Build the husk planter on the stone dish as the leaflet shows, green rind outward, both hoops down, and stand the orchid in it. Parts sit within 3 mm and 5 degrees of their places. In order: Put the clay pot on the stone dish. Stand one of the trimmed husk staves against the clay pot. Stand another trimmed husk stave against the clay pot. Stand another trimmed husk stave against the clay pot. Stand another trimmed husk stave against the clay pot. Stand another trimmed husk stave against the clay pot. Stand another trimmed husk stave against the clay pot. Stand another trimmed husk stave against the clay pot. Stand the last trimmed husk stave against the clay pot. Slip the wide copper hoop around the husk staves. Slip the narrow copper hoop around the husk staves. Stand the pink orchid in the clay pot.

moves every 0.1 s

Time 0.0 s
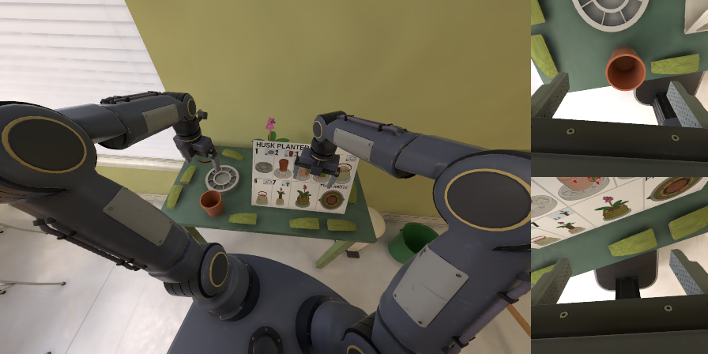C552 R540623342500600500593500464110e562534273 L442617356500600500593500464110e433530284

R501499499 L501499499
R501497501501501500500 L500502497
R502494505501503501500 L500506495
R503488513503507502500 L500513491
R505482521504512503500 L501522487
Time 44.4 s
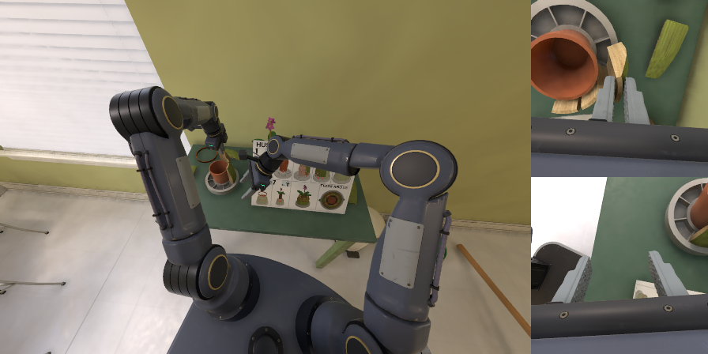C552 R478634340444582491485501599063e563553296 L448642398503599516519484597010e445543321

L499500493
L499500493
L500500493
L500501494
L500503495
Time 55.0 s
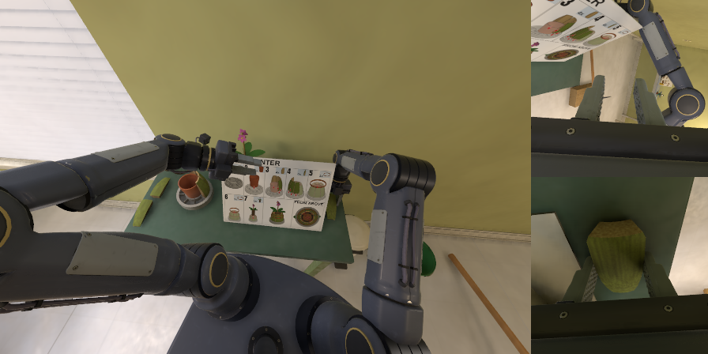C552 R573677348495594466599501488048e572572307 L493596335589543515543410507032e430530260

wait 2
R500495500501500500490 L500499499
R500488500
R501478500e496488495 L500499499500501500500
R503469499
R507459497499502502500 L499499499
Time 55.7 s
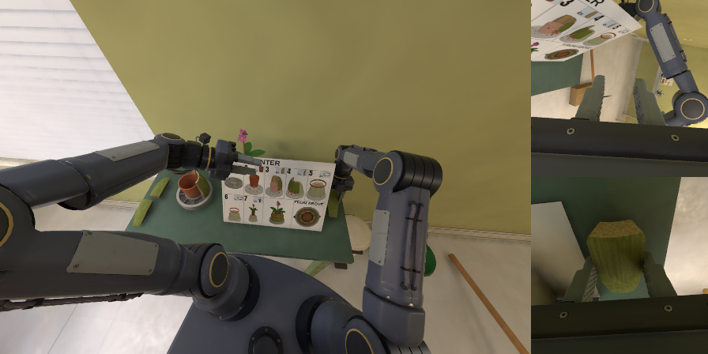C552 R574669348495594467599501488048e571567305 L493596335589543514543410506032e430530261

R511454493499504503500
R515450489499506505500
R514449486498507506500
R510447485498506506500
R503447486498504505500
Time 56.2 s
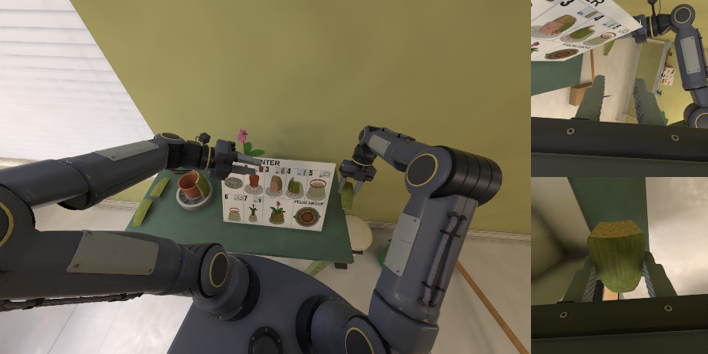C552 R580643343484593466597509478048e577554294 L493596335589543514543410506032e430530261

R495446486499504504500
R487447486499504503500
R480448484499505503500
R475450484499507503500
R470458486499510503500
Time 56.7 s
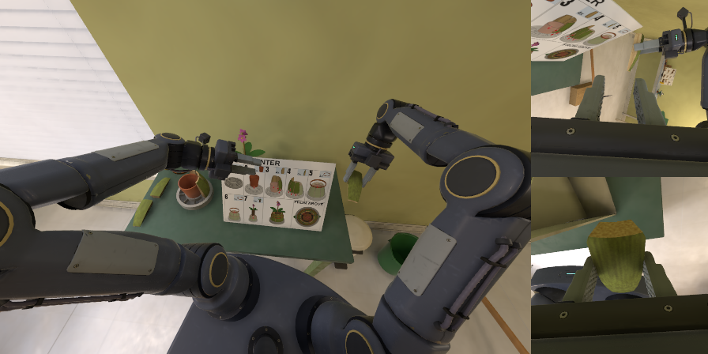C552 R572616336476591467594514469048e576542281 L493596335589543514543410506032e430530261

R465466489499513504500
R457476493497519506500
R451486497495523507500
R447495501493526508500
R446499503491528509500
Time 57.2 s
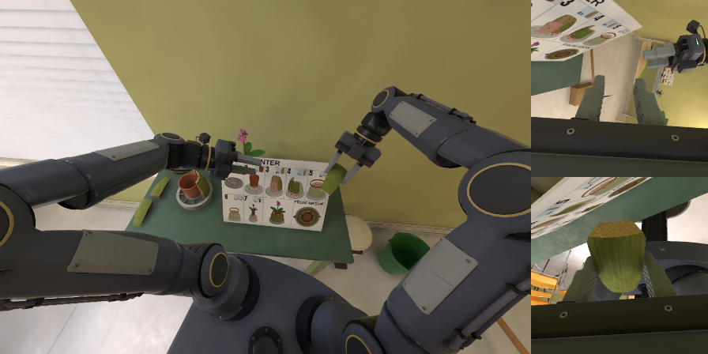C552 R550606334457586473576519438048e572537274 L493596335589543514543410506032e430530261

R449502505490528511500
R454504506489527511500
R457505506486526512500
R460506506485524513500
R465506506485521513500
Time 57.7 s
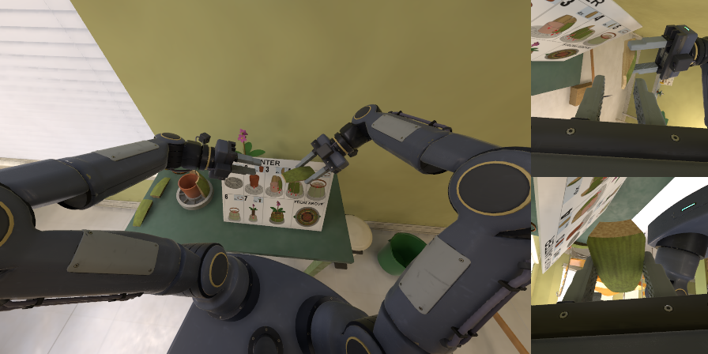C552 R526608337430569482536512407048e570537275 L493596335589543514543410506032e430530261

R472504505487518511500
R480503503490513508500
R488502501494508505500
R494501500
hold
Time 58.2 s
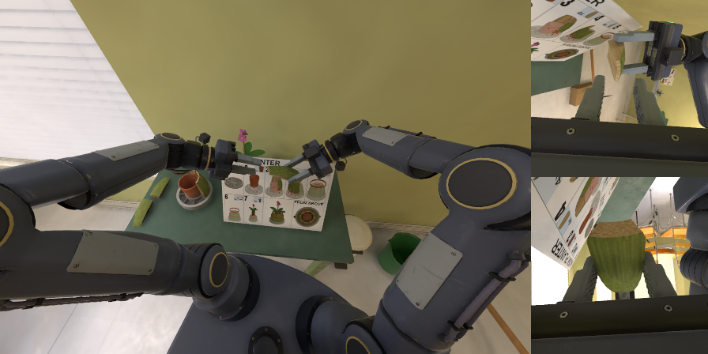C552 R516609339419557487516500401048e570538278 L493596335589543514543410506032e430530261

hold
hold
L502500499
L505502499
L509505500499500500500
L512506501
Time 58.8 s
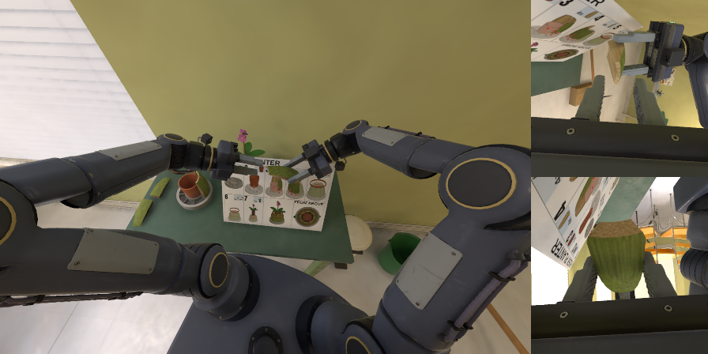C552 R516609339419557487516500401048e570538278 L495597336589544514543410507032e430529262

L515507502
L517509502
L516508501
L513506500
L508503500
